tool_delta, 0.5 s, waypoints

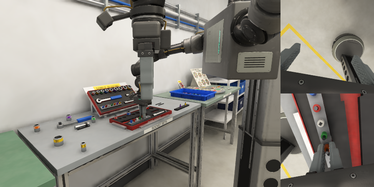R 10 326 1005, 1 100 0, -74 0 68, 11. L 16 54 352, 0 100 0, 9 0 100, 110. Base. Camera 1255, 0 18 98, 100 2 0

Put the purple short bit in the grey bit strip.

R501499503500500501510 L500500500 B500500500
